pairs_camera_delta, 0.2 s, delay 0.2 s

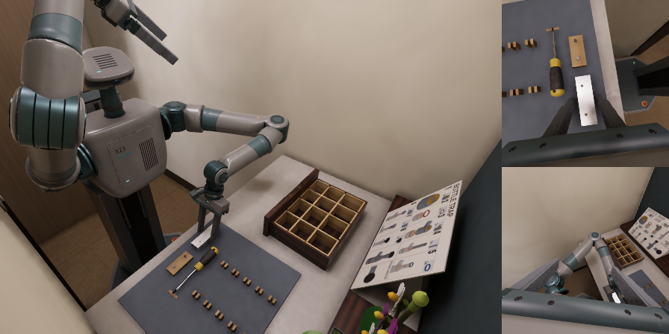R -234 -335 720, 52 32 79, 40 73 -55, 128. L -168 252 994, -20 90 39, -79 -38 47, 56. Base. Camera 849, 3 -80 -60

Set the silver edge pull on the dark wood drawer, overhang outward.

R: position x=+0 y=+0 z=+0 | L: position x=+0 y=+8 z=+6 rotation rx=+0.0 ry=+0.0 rz=+0.1 grip=-28 | base forward=+0 left=+0 turn_left=+0.0
